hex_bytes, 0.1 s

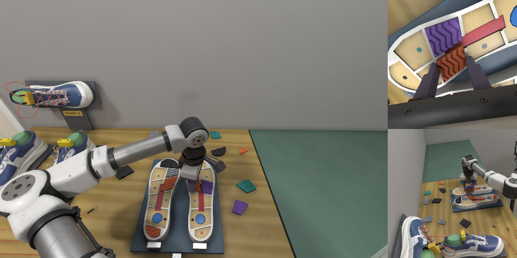R 0 513 353, 0 100 1, -27 1 -96, 46. Base. Camera 1366, 0 62 78, 100 0 0

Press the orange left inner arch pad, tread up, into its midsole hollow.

80080080080080080073E800800800
